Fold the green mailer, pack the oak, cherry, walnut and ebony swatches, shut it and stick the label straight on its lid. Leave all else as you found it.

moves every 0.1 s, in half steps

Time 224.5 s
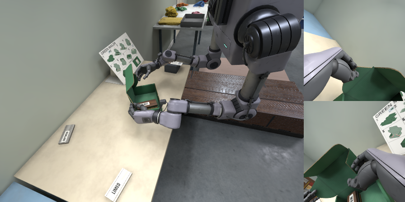C544 R471638445468525408405500533032t515523624i523570625m505570625r487570621l467571609e591634474 L464638382451513586587500549000t515459624i521446626m505448625r489450621l472451609e591634362

R513500482500506500500 L483500494500496500500
R511500480500506500500 L484500493500496500500
R510502482500506500500 L486500494500496500500t504466481i498521490
R510500482500506500500 L486500494500496500500
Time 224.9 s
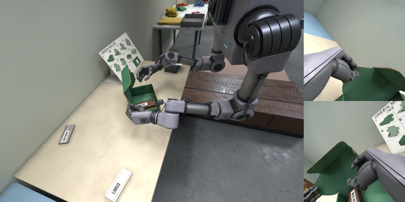C544 R474638442464525410407500537031t515523624i522570625m505570625r487570621l467571609e594635465 L461638381449514585586500551000t515458624i521446626m505448625r489450621l472451609e588634362

R510500484500504500500 L487500496500496500500
R508500489500504500500 L489500497
R507500490500504500500 L492502497501498499500
R506500489500504500500 L494502497
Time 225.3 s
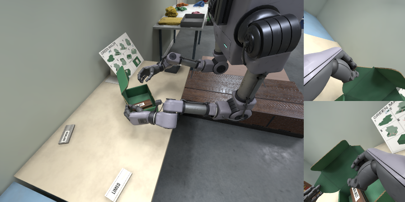C544 R475638439461525411408500540031t515523624i522570625m505570625r487570621l467571609e597634458 L459638380448514584585500553000t515458624i521446626m505448625r489450621l472451609e586634363

R504500490 L496502499500498500500
L497502500500498500500
hold
hold
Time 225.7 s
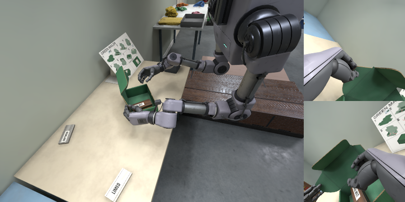C544 R476638438461525411409500540031t515523624i522570625m505570625r487570621l467571609e597634456 L458638380447514584585500553000t515458624i521446626m505448625r489450621l472451609e586634363

hold
R500492508503492511500t500498500i500503500m500502500r500502500l500502500 L501500501
R501484518507484521500t500497500m500503500r500503500l499503500 L506500503501502501500
R500478528510478527500i500503500 L508500506
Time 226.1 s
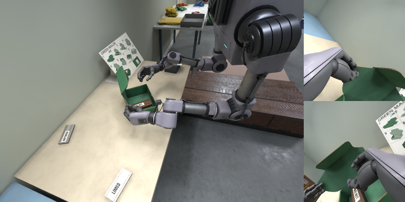C544 R476636440465524409406490533036t515521624i523572625m505572625r487572621l466573609e597634464 L459638380448514584585500552000t515458624i521446626m505448625r489450621l472451609e586634363

R499476530508474528500 L508500506503502500500
R497474531506474525500 L510500507
R499474533506474523500 L513500507503502500500
R496472533506472520500 L513502507503504500500
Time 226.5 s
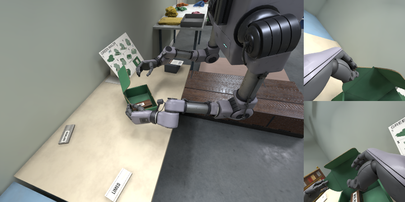C544 R476631446479524405405471514037t515520624i523573626m505573625r487573621l466574609e592631488 L461638381449513585586500551000t515458624i521446626m505447625r489449621l472451609e588634364

R493472535506468520500 L513502507
R486470540503466523500 L511500506503502500500
R480468545500464528500 L510500507504502501500
R462466547499464538500 L508502506
